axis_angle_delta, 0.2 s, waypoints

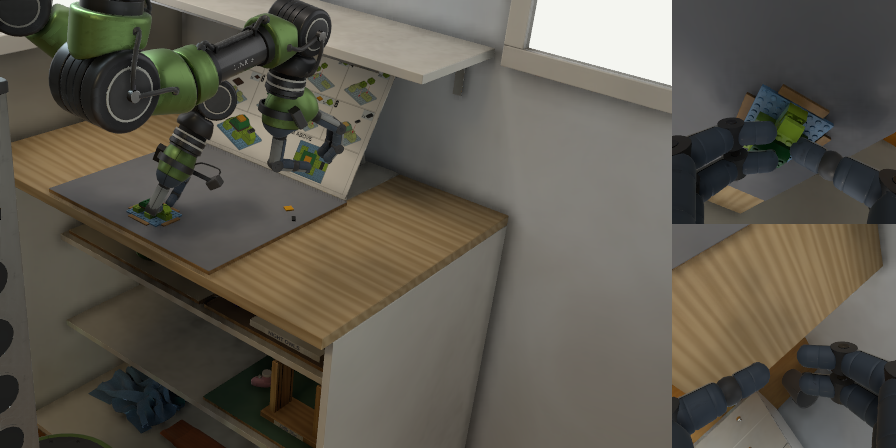R 400 -250 196, 45 -21 -87, 78 -37 50, 20, tips 0 -19 129, 12 18 131, -12 18 131. L 330 52 31, 2 43 -90, -91 -37 -19, 8, tips 0 13 129, 12 -14 131, -12 -11 130. Base. Camera -642 -1063 779, 71 53 -46, 62 -78 8

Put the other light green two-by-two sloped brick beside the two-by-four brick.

right position: 0.0 0.0 0.0; rotation: -0.35 -0.02 0.94 0.5; thumb: 0.0 0.0 0.0; index: 0.0 0.0 0.0; middle: 0.0 0.0 0.0
left position: 0.0 0.0 -0.3; rotation: -0.17 -0.15 -0.97 0.4; gripper: 0.5; thumb: 0.0 -0.1 -0.1; index: 0.0 0.3 -0.1; middle: 0.0 0.0 0.0
base: 0.0 0.0 0.0
